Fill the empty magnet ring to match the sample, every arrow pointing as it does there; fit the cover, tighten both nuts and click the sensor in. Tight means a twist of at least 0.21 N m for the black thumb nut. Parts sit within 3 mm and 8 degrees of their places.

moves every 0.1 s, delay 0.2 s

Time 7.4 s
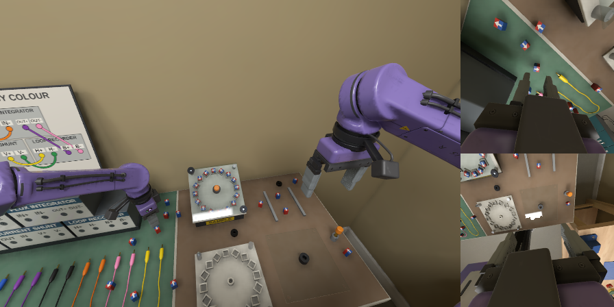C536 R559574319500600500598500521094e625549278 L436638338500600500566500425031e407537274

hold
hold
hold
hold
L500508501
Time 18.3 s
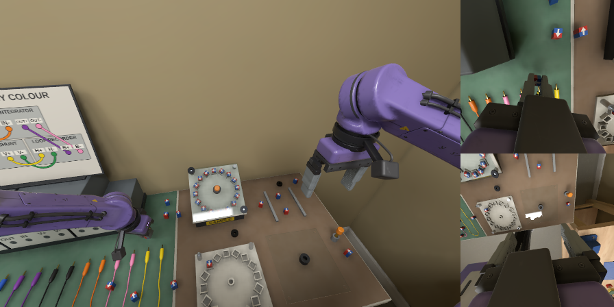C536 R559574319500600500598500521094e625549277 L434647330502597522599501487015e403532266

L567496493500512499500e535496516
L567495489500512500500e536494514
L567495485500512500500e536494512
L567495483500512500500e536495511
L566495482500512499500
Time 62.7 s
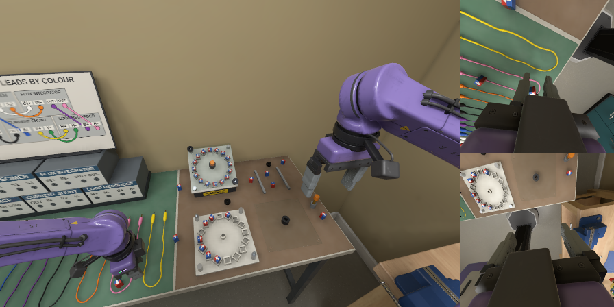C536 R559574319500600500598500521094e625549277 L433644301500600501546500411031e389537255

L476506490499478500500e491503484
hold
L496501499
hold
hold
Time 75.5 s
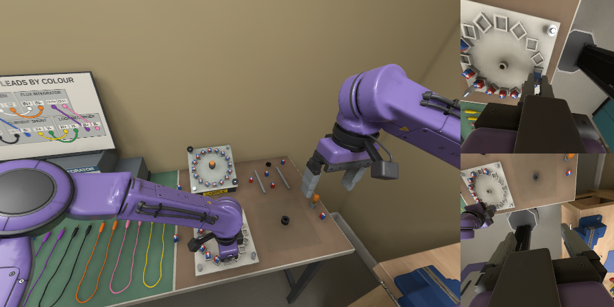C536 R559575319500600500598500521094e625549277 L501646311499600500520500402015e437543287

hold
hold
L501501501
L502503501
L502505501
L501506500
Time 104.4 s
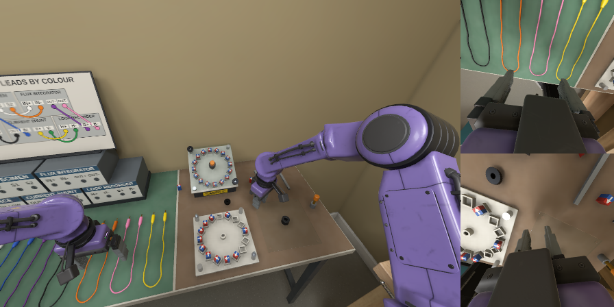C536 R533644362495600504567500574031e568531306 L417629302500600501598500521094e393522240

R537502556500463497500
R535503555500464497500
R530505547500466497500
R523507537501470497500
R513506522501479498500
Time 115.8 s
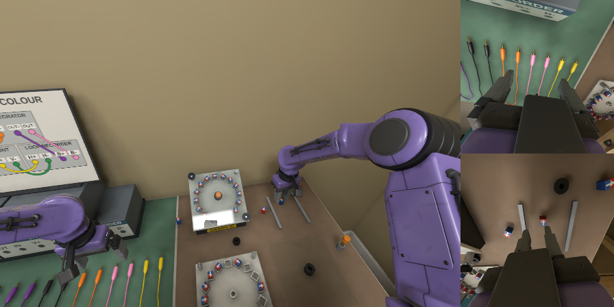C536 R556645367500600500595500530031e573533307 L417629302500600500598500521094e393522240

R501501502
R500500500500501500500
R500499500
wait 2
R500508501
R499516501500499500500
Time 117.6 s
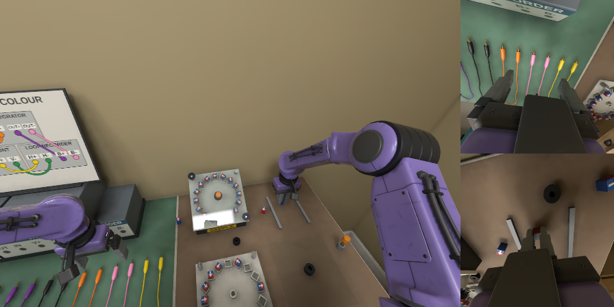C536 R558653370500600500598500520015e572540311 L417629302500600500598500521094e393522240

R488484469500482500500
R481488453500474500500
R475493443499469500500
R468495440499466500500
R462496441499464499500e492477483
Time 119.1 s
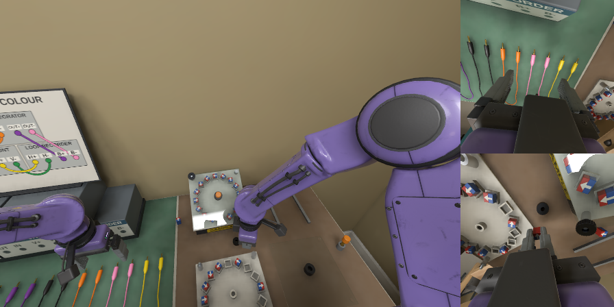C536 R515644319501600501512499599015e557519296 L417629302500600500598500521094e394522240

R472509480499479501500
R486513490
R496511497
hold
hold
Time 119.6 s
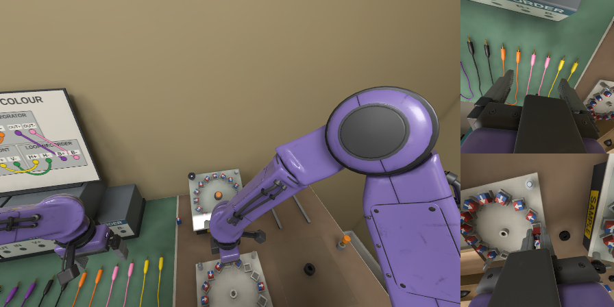C536 R502646309500600500480500598015e547521296 L417629302500600500598500521094e394522240

hold
R500502500
R500504500
R500506500
R500506500
R500507500e497505504
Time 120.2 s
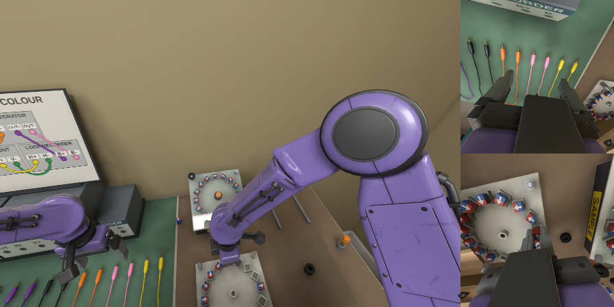C536 R502648309500600500480500598015e546522296 L417629302500600500598500521094e394522240

R500507500e497505504
R500508500e496506504
R500508501e495505502
Re497503501
R500502500
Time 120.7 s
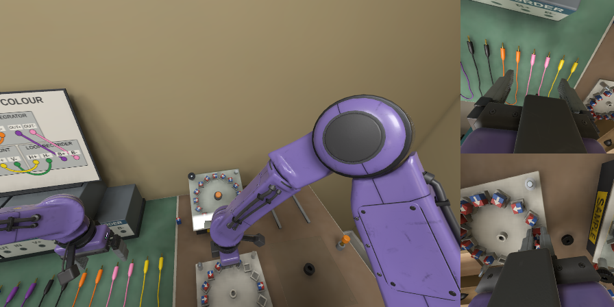C536 R502651309500600500480500598015e544524298 L417629302500600500598500521094e393522241

hold
hold
hold
R500500501
hold
hold
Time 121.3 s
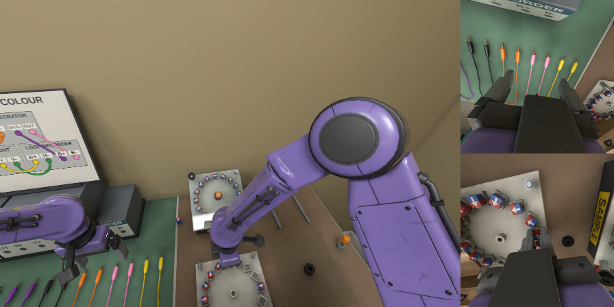C536 R502652309500600500480500598015e544525298 L417629302500600500598500521094e394522240

hold
R500500500
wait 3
R500500500500500500510
R500500500500500500506
hold
hold
R500498500
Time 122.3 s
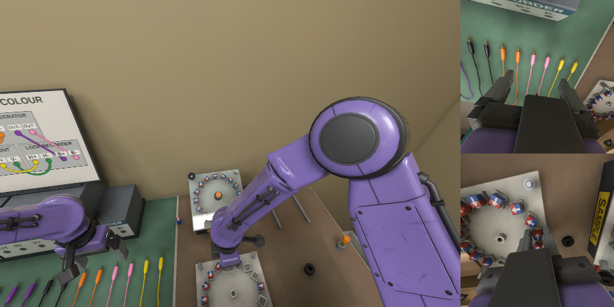C536 R502652309500600500480500598021e544525298 L417629302500600500598500521094e394522240

R500489500
R498477500
R492461501500499500500
R483454502500498500510
R465460507500497500500
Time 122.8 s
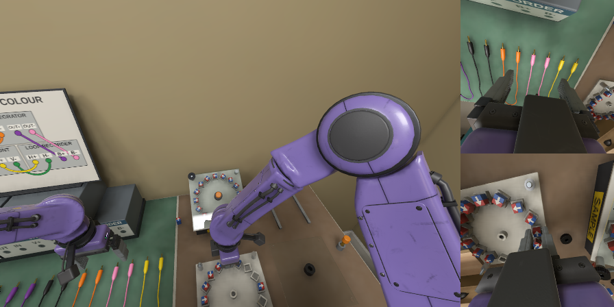C536 R502648309500600500480500598021e546523297 L417629302500600500598500521094e394522240

R448473513500497500500
R438487524500496500500
R436495534500496500500
R441499544500496500500
R446500551500496500500
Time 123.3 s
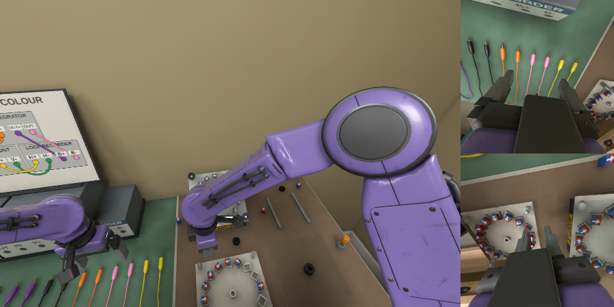C536 R485635314500600501476499597031e545522296 L417629302500600500598500521094e393522240

R451502555500496500500
R453505557500496501500
R456514556501496501500
R459524551501496501500e466574509
R471533537e472571506
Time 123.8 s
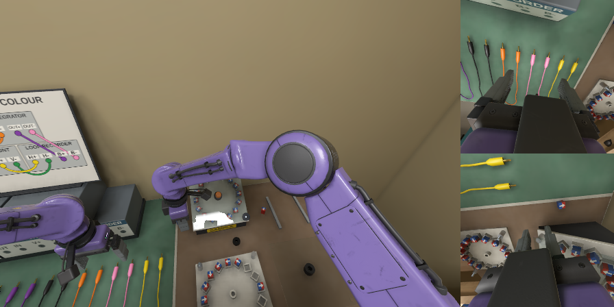C536 R463635335501600499470501595031e531539302 L417629302500600501598500521094e393522240

R483535523501497501500
R494527511
hold
hold
R500501501501500500500
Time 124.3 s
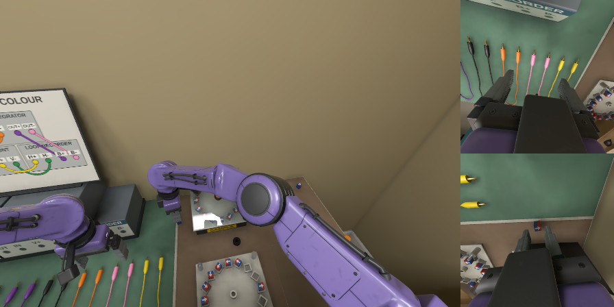C536 R453646347500600499466501594031e521564304 L417629302500600500598500521094e394522240

hold
hold
R500501500
R501507500
R502514500
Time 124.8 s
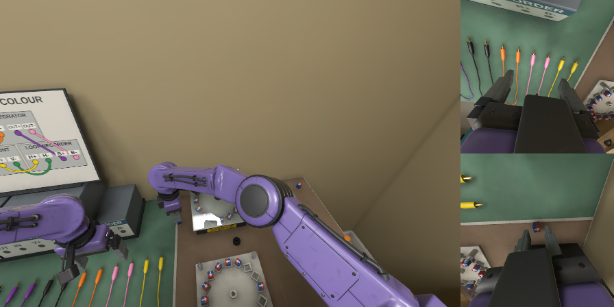C536 R453647347500600500466500594031e521565304 L417629302500600500598500521094e394522240

R502519500
R502518500
R501513500
hold
hold
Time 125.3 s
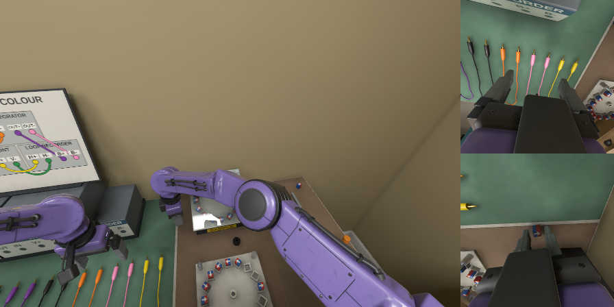C536 R454653347500600500466500594031e520568304 L417629302500600500598500521094e394522240

hold
R500500500500500500469
hold
hold
hold
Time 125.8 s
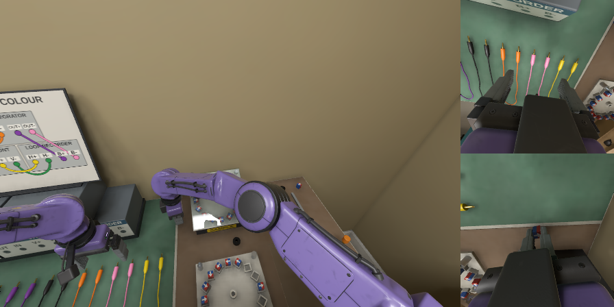C536 R454654347500600500466500594015e520569304 L417629302500600500598500521094e394522240

R500499500
R500493500
R501484498
R503472489500501500500
R507465476500502500500
R512468458500503500500
R518478444499503500500e523442497
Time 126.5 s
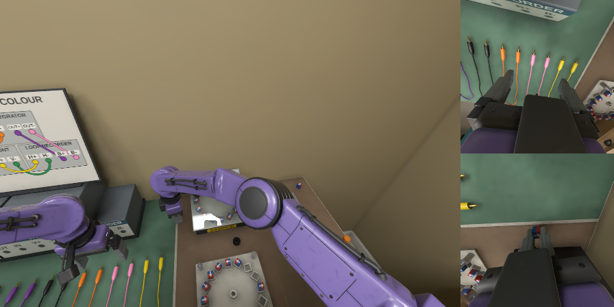C536 R454650346500600501466499594015e521565304 L417629302500600500598500521094e394522240

R527489437499503499500e524446494
R536496439499503499500e526452493
R547499447499503499500
R557500456499503500500
R565500467499504500500
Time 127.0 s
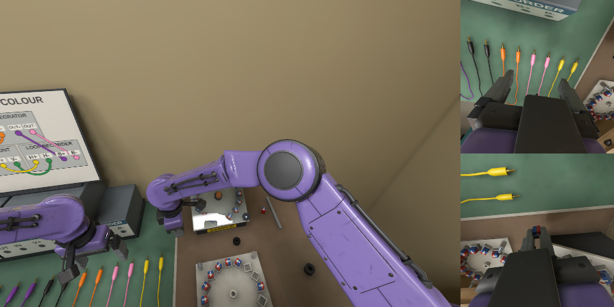C536 R462641327500600501470499595015e530542303 L417630302500600500598500521094e394522240

R569500475499504500500
R571500480499504499500
R571500482499503499500
R571501483499503499500e543478490
R570503484499503499500e542481489
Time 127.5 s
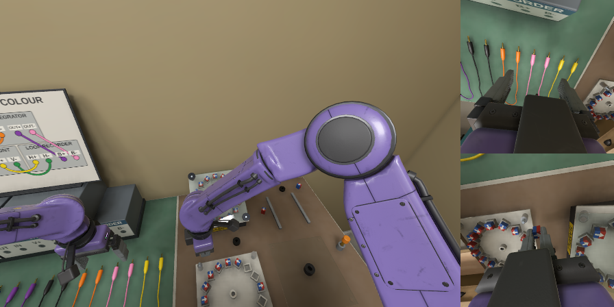C536 R487641313499600501475499597015e545526300 L417630302500600500598500521094e393522240

R563507486499503499500e534487491
R553512488500503499500e522491493
R534515492e507498498
R517516496e496502502
R505512499e492504503
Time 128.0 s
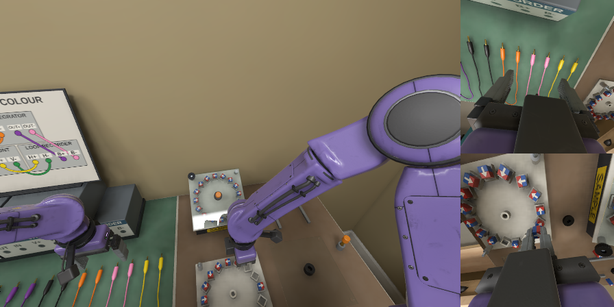C536 R513643307500600500479500598015e560519296 L417629302500600500598500521094e393522240

Re494503503
hold
hold
hold
hold
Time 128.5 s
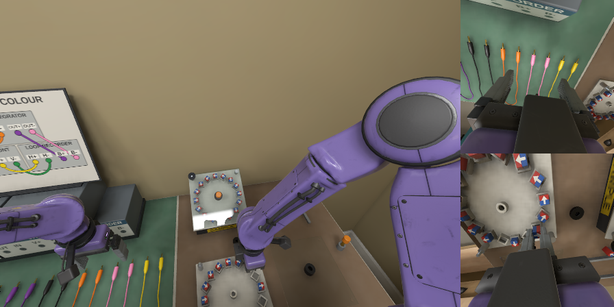C536 R518647306500600501480499598015e559520296 L417629302500600500598500521094e394522240

R500502500
R500503500
R501505500
R501506500
R501507500
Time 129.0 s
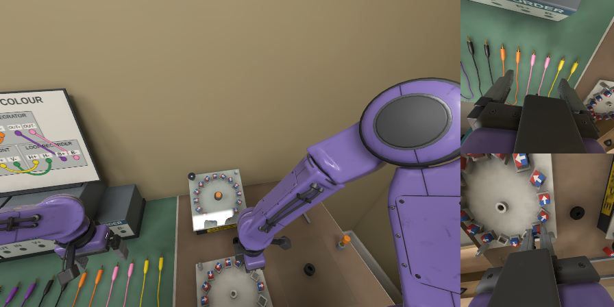C536 R518648306500600501480499598015e558520296 L417629302500600500598500521094e394522240

R500508500
R500507500
R500506500
R500504500
hold
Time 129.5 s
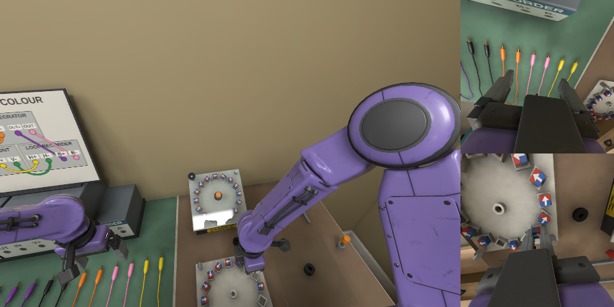C536 R518651306500600501480499598015e556521298 L417629302500600500598500521094e394522240

hold
hold
R500500500499500500510
R500500500499500500506
hold
hold
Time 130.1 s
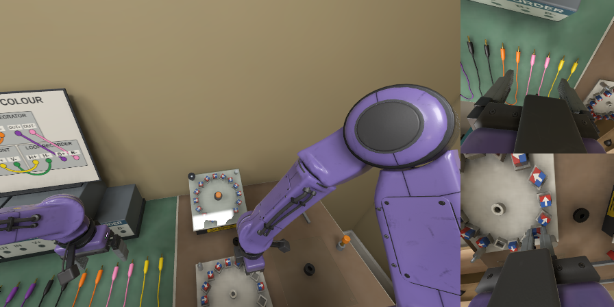C536 R518652306500600501480499598015e555522298 L417629302500600500598500521094e394522240

R500494500
R500484499
R506478507500503500500
R515479519500508500500
R527486534500514500510
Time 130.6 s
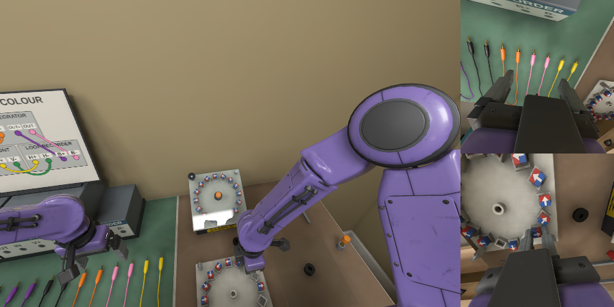C536 R518650306500600500480500598021e557521298 L417630302500600500598500521094e394522240

R536493547500518500500
R541498554500520500500
R544500556500521500500
R544500556500522500500
R545500557500523500500
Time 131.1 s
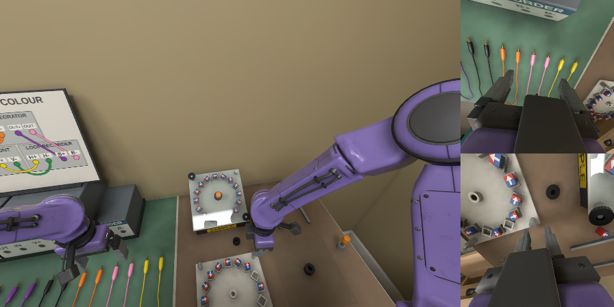C536 R528644320500600500498500600031e571521297 L417629302500600500598500521094e393522240

R544500557500524500500
R545501557501524499500e521519508
R544501557501524499500
R544501557501524499500
R544500557500524500500
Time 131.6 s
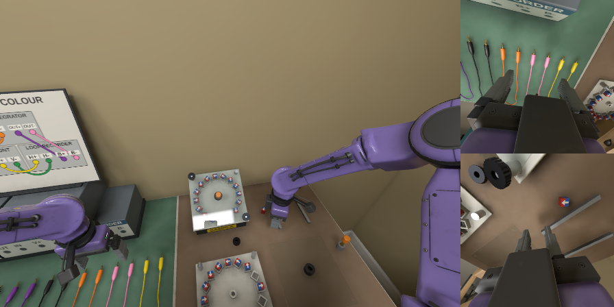C536 R546645343499600499530501595031e583527300 L417629302500600501598500521094e393522240

R544500557500524500500
R544500557501524500500
R544501557501523499500
R544501557501522499500
R543502557501521500500
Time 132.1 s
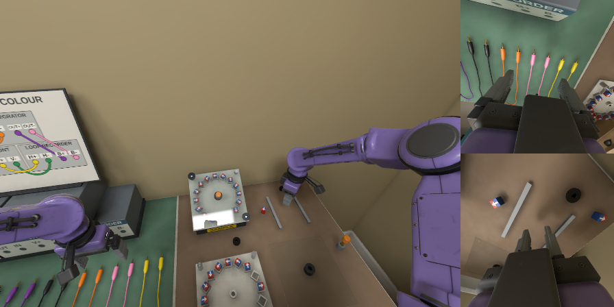C536 R564645366500600499560501580031e587537305 L417629302500600501598500521094e393522240

R539503552501520500500
R533506544501519500500
R523507531501516500500
hold
R504502507
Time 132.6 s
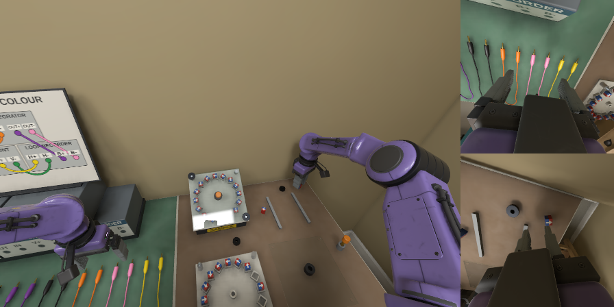C536 R581646388500600499581501558031e585554313 L417629302500600500598500521094e393522240

hold
hold
hold
hold
hold
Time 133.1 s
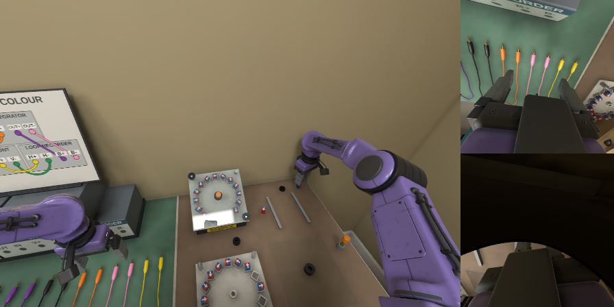C536 R584647393499600500586500551031e583560315 L417629302500600500598500521094e394522240

R499507501500499499500
R498514501
R498519501
R498519501
R499513501
R500507500
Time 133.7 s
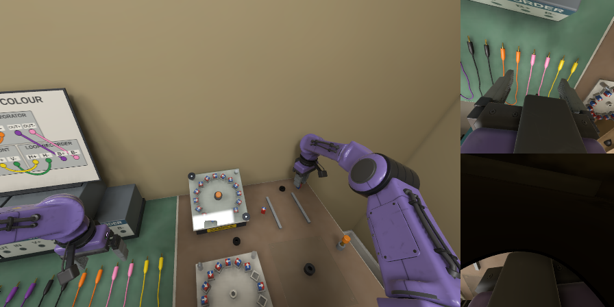C536 R584651393500600500586500552031e582562316 L417629302500600500598500521094e394522240

hold
hold
hold
R500500500500500500469
hold
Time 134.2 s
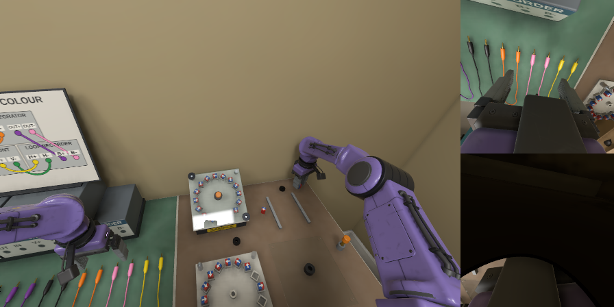C536 R583654393500600500586500552031e582565316 L417629302500600500598500521094e394522240

hold
hold
R500496500
R500489500
R495483493500499500500
R486482479500497500500
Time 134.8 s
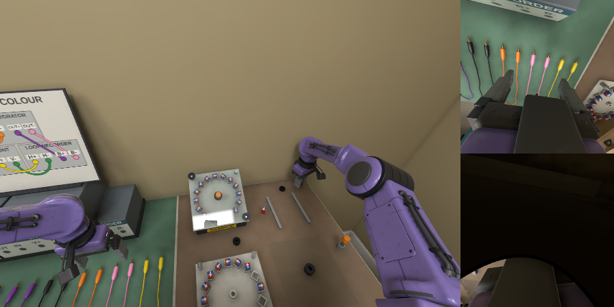C536 R583654393500600500586500552015e581565316 L417629302500600500598500521094e393522240

R475485464500495500500
R467489450499493500500e513446479
R463492442499492500500
R461494439499492501500
R460496439499492501500
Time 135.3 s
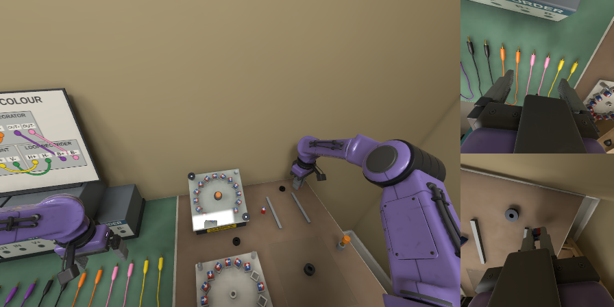C536 R577648384501600501583499556015e584550312 L417629302500600500598500521094e393522240

R459497439499492500500
R459497439499492500500
R459496439499492500500
R460496439499491500500
R460496439499491500500
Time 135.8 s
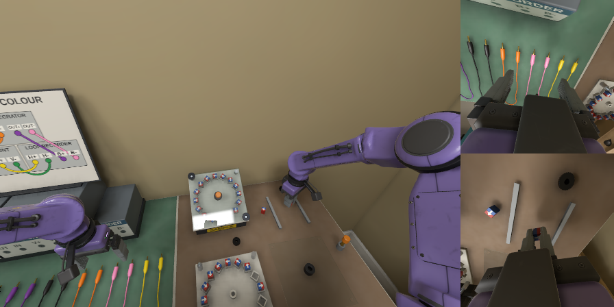C536 R561646360500600501576499565015e584532303 L417629302500600500598500521094e393522240

R460496439499491500500
R460496440499491500500
R460496440499492500500e471479483
R459496440499492500500e469481483
R459497439499492500500
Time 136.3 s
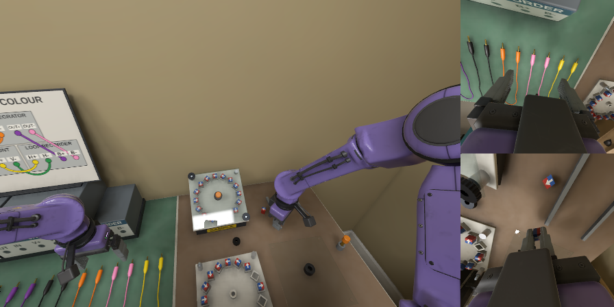C536 R545644335500600501568499573015e574520296 L417629302500600500598500521094e393522240

R459497439499492501500
R462500442500492501500
R467503449500493501500
R475508461499494500500
R485513478
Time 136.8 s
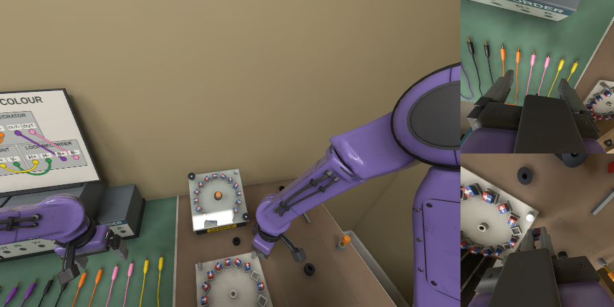C536 R530643313500600500560500580015e559513288 L417629302500600500598500521094e394522240

R493513490
R498509498
hold
R500501500
hold
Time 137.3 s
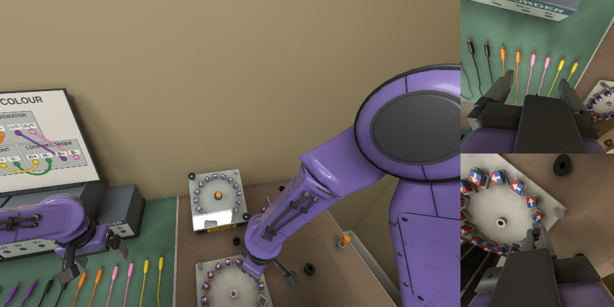C536 R523647301500600499555500584015e549513286 L417629302500600500598500521094e394522240

hold
R500502500
R501503500
R501505500
R500506500501500500500
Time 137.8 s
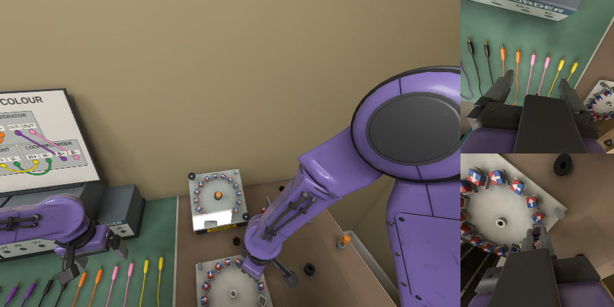C536 R523647301500600500555500584015e548514287 L417629302500600500598500521094e394522240

R500507500
R500508500
R500507500
R500506500
R500504500
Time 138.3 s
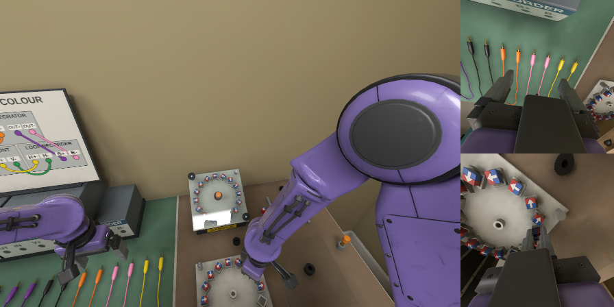C536 R523650301500600500555500584015e545515287 L417629302500600500598500521094e394522240

hold
hold
hold
R500500500500500500510
R500500500500500500506
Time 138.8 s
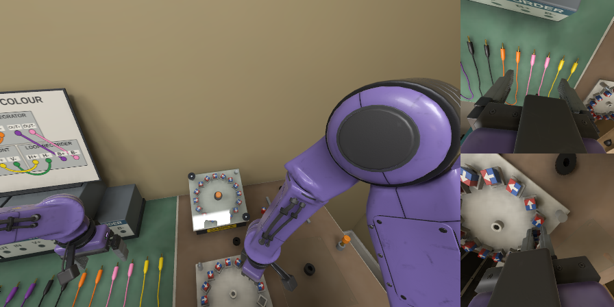C536 R523652301500600500555500584015e543516288 L417629302500600500598500521094e394522240

hold
hold
R500498500
R500489500
R500479502
R502475512500499500500
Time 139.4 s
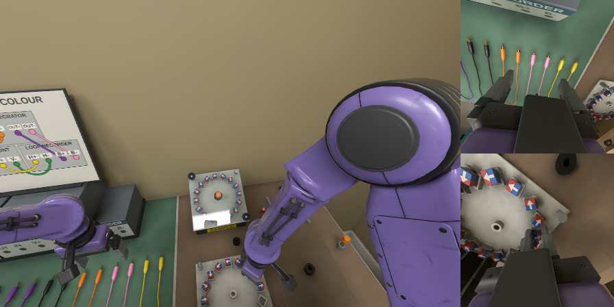C536 R523652301500600500555500584021e543516288 L417629302500600500598500521094e394522240

R504478525500498500510
R506484540
R507490550499497500500
R506497547499497500500
R505501539500497500500
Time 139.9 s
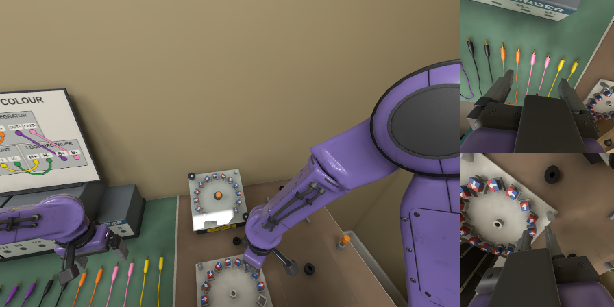C536 R523644307500600501554499584031e554513288 L417629302500600501598500521094e393522241

R503503523
hold
hold
hold
hold
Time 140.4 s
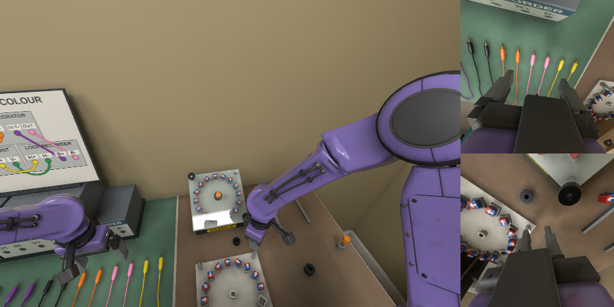C536 R525643321500600500551500586031e561517294 L417629302500600500598500521094e393522240

B499500500
B490500500
B475500500
B459500500
B450500500
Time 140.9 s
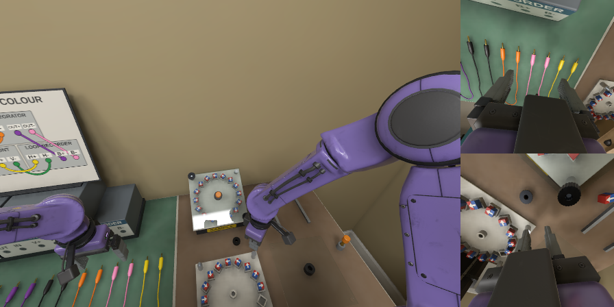C536 R525643321500600500551500586031e561517293 L417630302500600500598500521094e394522239

B450500500
B459500500
B476500500
hold
hold
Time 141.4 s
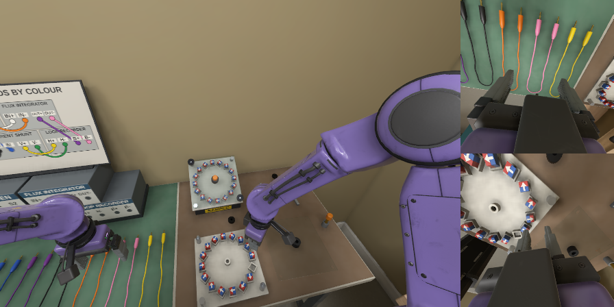C536 R525643322500600501551499586031e560517296 L417629303500600501598500521094e393522243

hold
hold
hold
R503499514500499500500
R504501534500497500500
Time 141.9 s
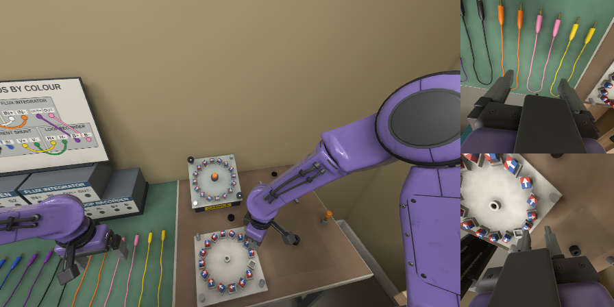C536 R525643321500600500551500586031e561517293 L417630302500600500598500521094e394522239

R507502555500496500500
R509502564500495500500
R510501569500495500500
R510501570501495500500
R510501571501495500500
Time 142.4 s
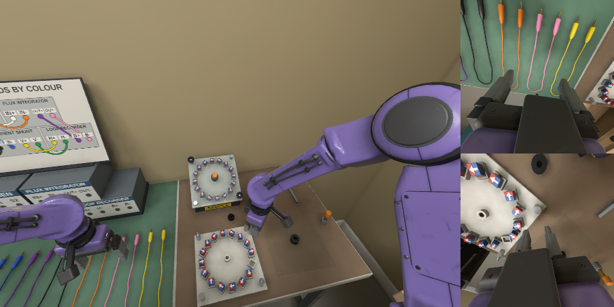C536 R527644335500600500548500588031e566523299 L417629302500600500598500521094e394522240

R510502571501495500500
R510502572501495500500
R509503569501495500500
R508505560501495500500
R506507547501496500500
